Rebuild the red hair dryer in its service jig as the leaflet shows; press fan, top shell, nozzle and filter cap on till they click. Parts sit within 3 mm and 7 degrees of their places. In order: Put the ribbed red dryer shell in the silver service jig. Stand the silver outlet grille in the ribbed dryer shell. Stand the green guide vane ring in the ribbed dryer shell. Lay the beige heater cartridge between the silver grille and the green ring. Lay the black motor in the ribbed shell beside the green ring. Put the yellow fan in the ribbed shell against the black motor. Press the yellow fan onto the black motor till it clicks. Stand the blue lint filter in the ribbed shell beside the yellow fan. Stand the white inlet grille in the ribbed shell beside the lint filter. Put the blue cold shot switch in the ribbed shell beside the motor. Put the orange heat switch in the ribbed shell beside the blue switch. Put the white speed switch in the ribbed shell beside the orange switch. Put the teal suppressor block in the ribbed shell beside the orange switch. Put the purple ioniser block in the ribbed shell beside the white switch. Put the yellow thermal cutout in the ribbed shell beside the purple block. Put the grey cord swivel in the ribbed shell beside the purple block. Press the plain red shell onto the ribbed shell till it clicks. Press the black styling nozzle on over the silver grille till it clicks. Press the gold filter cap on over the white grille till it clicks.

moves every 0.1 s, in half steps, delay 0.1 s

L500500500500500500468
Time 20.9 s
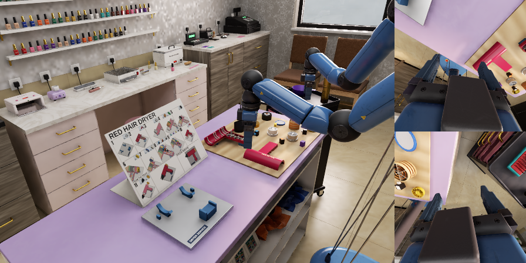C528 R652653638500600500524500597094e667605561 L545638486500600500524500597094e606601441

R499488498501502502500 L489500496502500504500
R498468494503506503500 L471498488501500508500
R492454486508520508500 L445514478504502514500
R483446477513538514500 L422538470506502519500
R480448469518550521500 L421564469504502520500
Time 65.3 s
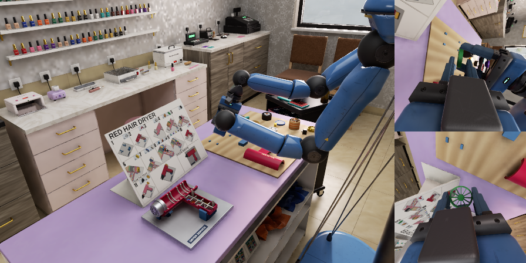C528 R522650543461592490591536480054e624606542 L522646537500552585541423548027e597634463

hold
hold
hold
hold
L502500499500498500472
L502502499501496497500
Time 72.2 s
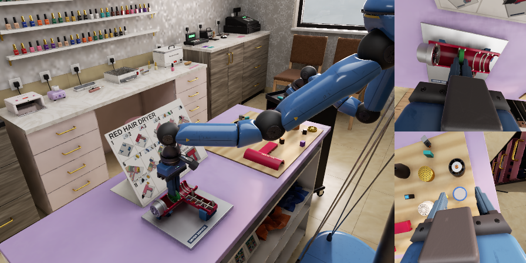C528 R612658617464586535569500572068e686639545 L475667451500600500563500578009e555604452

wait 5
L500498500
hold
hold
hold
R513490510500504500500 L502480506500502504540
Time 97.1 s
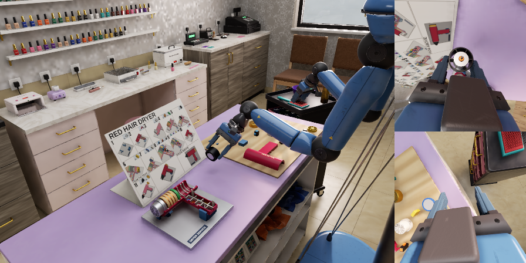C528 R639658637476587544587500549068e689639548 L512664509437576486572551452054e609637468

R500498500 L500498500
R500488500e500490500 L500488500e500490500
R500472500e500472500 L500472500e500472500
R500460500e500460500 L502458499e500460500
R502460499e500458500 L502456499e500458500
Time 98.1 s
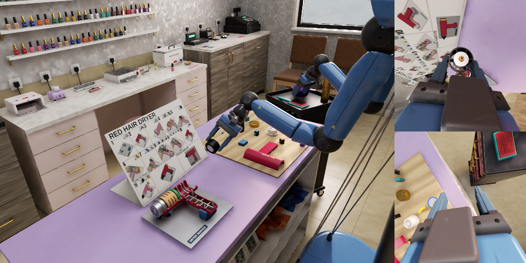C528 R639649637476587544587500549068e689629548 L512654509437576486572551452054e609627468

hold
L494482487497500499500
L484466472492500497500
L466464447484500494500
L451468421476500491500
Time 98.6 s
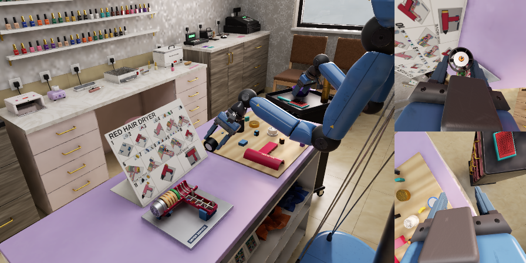C528 R639648637476587544587500549068e689629548 L509650505438577483572547450054e607627468

L438476401470500487500
L431482390468500486500
L432488388467500484500
L434494391468500486500
L439502400468500487500
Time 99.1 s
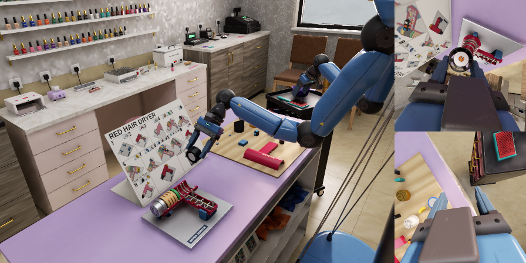C528 R639648637476587544587500549068e689629548 L491645477449576461577521440054e594622469

L446508410472502490500
L456514428479502492500
L466522447484500494500
L480526469489500496500
L493528488
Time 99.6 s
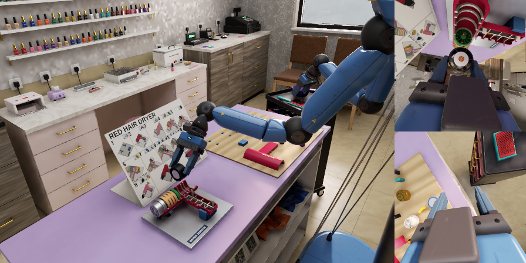C528 R639648637476587544587500549068e689629548 L479650456455571446578501437054e582617466

L499522498
L501514502
hold
hold
L500500500
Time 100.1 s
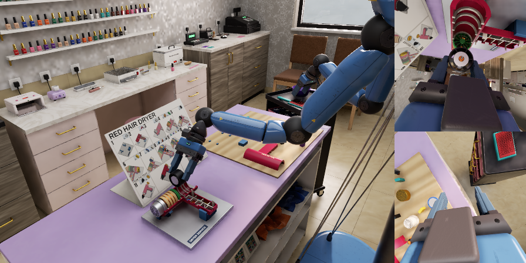C528 R639648637476587544587500549068e689629548 L478654456455571445577500437054e581617466

hold
hold
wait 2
L502508499498500501500
L502520499
L503534501
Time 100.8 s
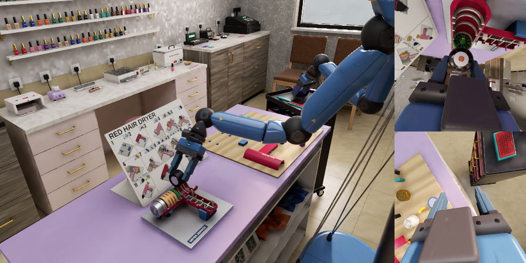C528 R639648637476587544587500549068e689629548 L478655456455570445577500437054e582617466

L501540502
L500540500
L500536500
L502528499
L500516500
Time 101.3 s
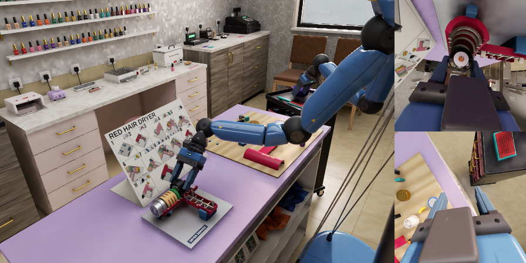C528 R639648637476587544587500549068e689629548 L478665456455570445577500437054e581617466

L500510500
L500508500
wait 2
L502500499500500500510
L502500499500500500506
hold
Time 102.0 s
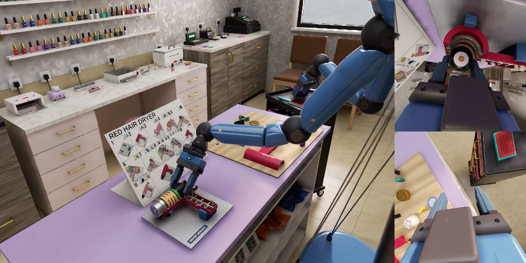C528 R639648637476587544587500549068e689629548 L478669456455570445577500437054e581617466

hold
hold
hold
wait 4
R502488484503504503492 L500478500
R506480463502510506500 L502454499503498501500
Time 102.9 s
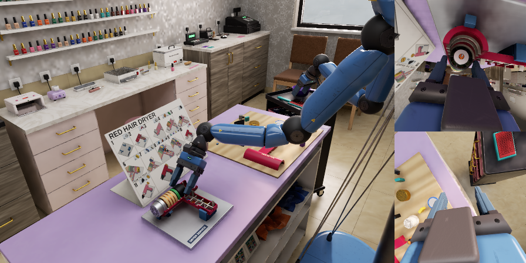C528 R639648637476587544587500549068e689629548 L478669456455570445577500437060e581617466

R512486427491520504500 L510434498511486506500
R518502396477526501500 L519424494519472509500
R521522376464530498500 L528434494530460515500
R523538370456532493500 L534454494538450518500
R521552382454528489500 L536472493541444519500
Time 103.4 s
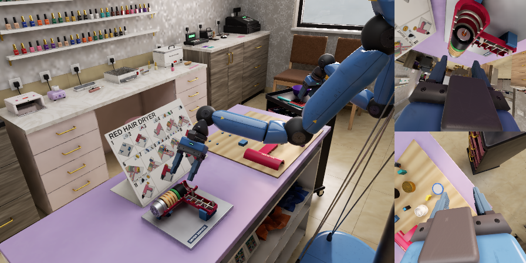C528 R642648615482592536595507530060e695630537 L482652455460575448587514453060e583618465

R516562401457522486500 L535478496541444519500
R512566427463516485500 L537484495541444519500
R510562452473510488500 L537486495542444521500
R507552475483506492500 L535488496544446520500
R502540490491502495500 L535490496543446519500
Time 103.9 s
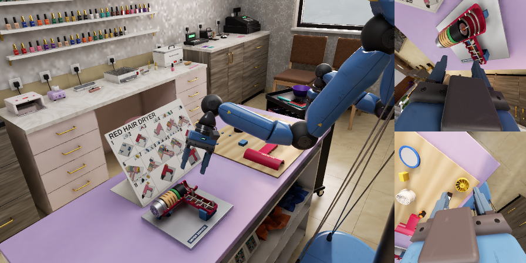C528 R646664592498600504600502509060e698630533 L492646454468586461591540513060e586620461

R501526497 L533492495541446519500
R500514500 L533496495541446519500
R500506500 L533496495541446519500
R500502500 L531496495541446519500
L531500495541446519500
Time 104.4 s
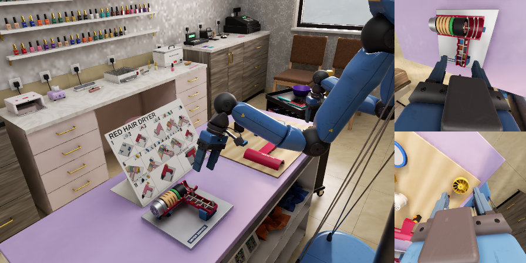C528 R647670591500600500600500508060e699630532 L502644452466592481561537570060e594624456

L531502495541446519500
L529504496541448519500
L526508495538452518500
L522512495528462514500
L515514496520474511500
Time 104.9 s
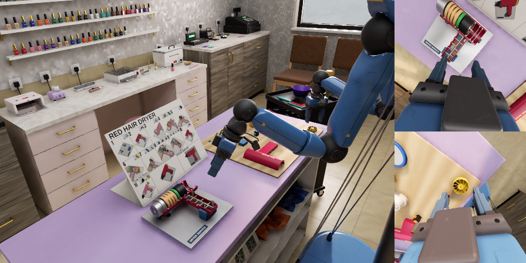C528 R647670591500600500600500508060e699630532 L510645451454589496513511599060e608628453

L508512499513484505500
L504512498505492502500
hold
hold
hold
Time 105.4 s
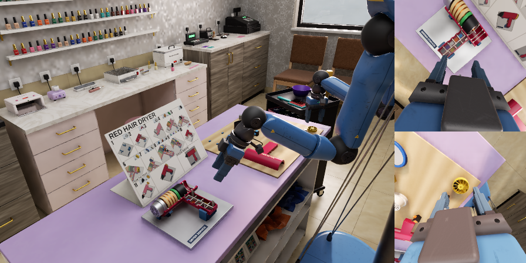C528 R647670591500600501600500508060e699630532 L512648451450587499498500600060e615629453

R502518499498500501500
R503538501
R503548501
R500548500
R500536500
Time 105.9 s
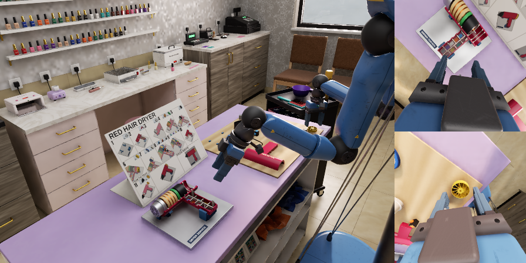C528 R647677591500600500600501508060e699630531 L512648451450587499498501600060e615629453

R500522500
R502510499
hold
R500500500
hold
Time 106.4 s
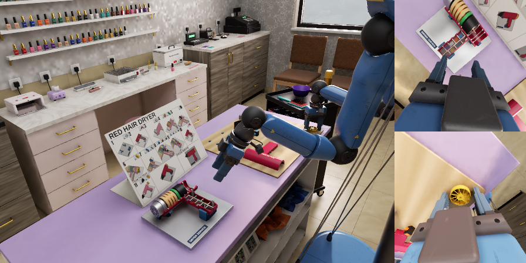C528 R647683591499600500600501508060e700630531 L512648451450587499498501600060e614629453

R500500500499500498500
hold
hold
R500500500500500500460
R500498500500500500460
R500498500500500500460
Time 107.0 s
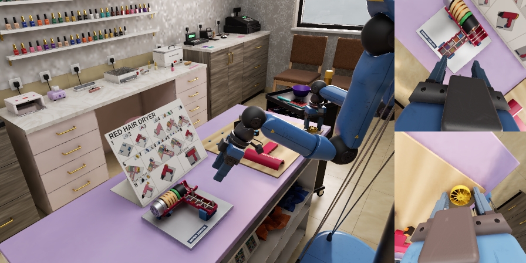C528 R647683591500600499600500508059e700630531 L512648451450587499498501600060e614629453

R500500500501500502460
R500500500501500502490
R500500500500500500490
R500500500500500500490
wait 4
R500478500 L500500500500500500471
